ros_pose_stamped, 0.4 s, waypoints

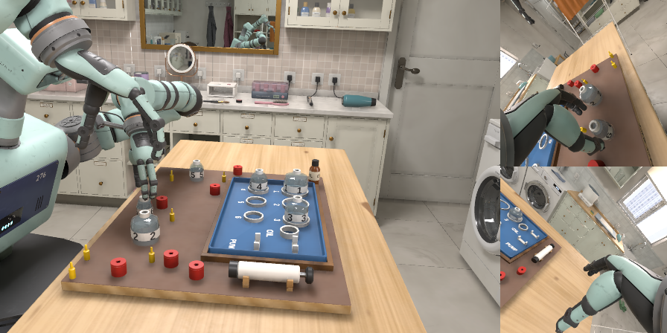R 513 -257 276, 0 0 -100, 100 0 0, 81, tips 13 -10 103, 18 89 104, 3 90 105. L 401 42 88, 0 0 -100, -63 78 0, 55, tips 13 -5 104, 18 -73 105, 4 -73 105. Base. Camera 750 -708 425, -16 93 -33, 98 18 4
right_pose: {position: {x: 0.5128, y: -0.2569, z: 0.2760}, orientation: {x: -0.707, y: -0.707, z: 0.000, w: 0.001}}
right_gripper: {position: 0.0806}
right_thumb: {thumb_x: 0.0126, thumb_y: -0.0103, thumb_z: 0.1033}
right_index: {index_x: 0.0178, index_y: 0.0890, index_z: 0.1043}
right_middle: {middle_x: 0.0034, middle_y: 0.0896, middle_z: 0.1053}
left_pose: {position: {x: 0.4009, y: 0.0418, z: 0.0885}, orientation: {x: 0.333, y: -0.943, z: -0.001, w: 0.002}}
left_gripper: {position: 0.0549}
left_thumb: {thumb_x: 0.0131, thumb_y: -0.0053, thumb_z: 0.1045}
left_index: {index_x: 0.0175, index_y: -0.0727, index_z: 0.1054}
left_middle: {middle_x: 0.0037, middle_y: -0.0731, middle_z: 0.1055}
base: {forward: 0.0000, left: 0.0000, turn_left: 0.000}

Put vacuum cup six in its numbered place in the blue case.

right_pose: {position: {x: 0.5129, y: -0.2569, z: 0.2760}, orientation: {x: -0.707, y: -0.707, z: 0.000, w: 0.000}}
left_pose: {position: {x: 0.4001, y: 0.0422, z: 0.0569}, orientation: {x: 0.333, y: -0.943, z: -0.001, w: 0.002}}
left_gripper: {position: 0.0404}
left_thumb: {thumb_x: 0.0122, thumb_y: -0.0132, thumb_z: 0.1045}
left_index: {index_x: 0.0175, index_y: -0.0649, index_z: 0.1054}
left_middle: {middle_x: 0.0038, middle_y: -0.0649, middle_z: 0.1055}
base: {forward: 0.0002, left: 0.0000, turn_left: 0.000}
